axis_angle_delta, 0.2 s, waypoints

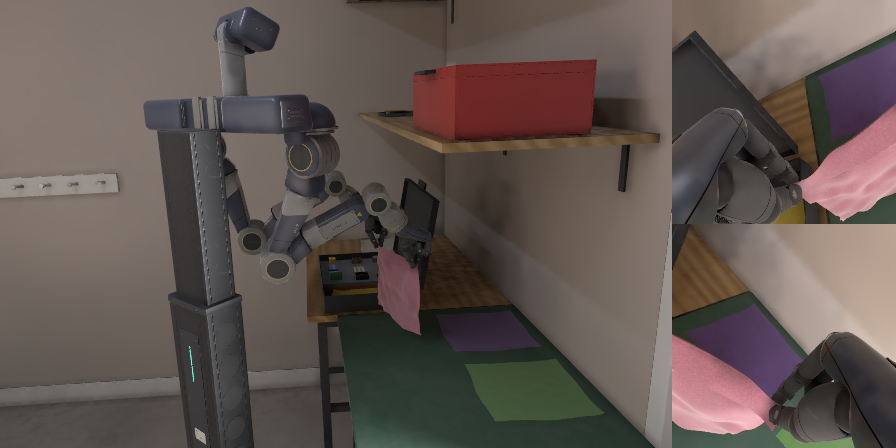R 337 -329 260, 8 1 -100, 90 -43 7, 0, tips 13 40 125, 17 53 126, 6 44 64, -10 43 57, -22 41 52. L 436 -135 260, 4 -8 -100, -86 50 -7, 0, tips 15 -36 125, 18 -50 125, 6 -45 64, -10 -43 57, -21 -41 52. Base. Camera -807 -1072 721, 72 65 -25, 66 -75 -4

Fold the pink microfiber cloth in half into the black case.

right position: 1.1 0.9 0.8; rotation: -0.07 -0.22 0.97 5.4; thumb: 0.2 1.0 -0.3; index: 0.2 -1.2 -0.4; middle: 0.0 0.0 0.0; ring: 0.0 0.0 0.0; little: 0.0 0.0 0.0
left position: -0.6 1.5 0.8; rotation: -0.12 -0.19 0.98 4.9; thumb: 0.1 -1.1 -0.3; index: 0.1 1.0 -0.4; middle: 0.0 0.0 0.0; ring: 0.0 0.0 0.0; little: 0.0 0.0 0.0
base: 0.0 0.0 0.0
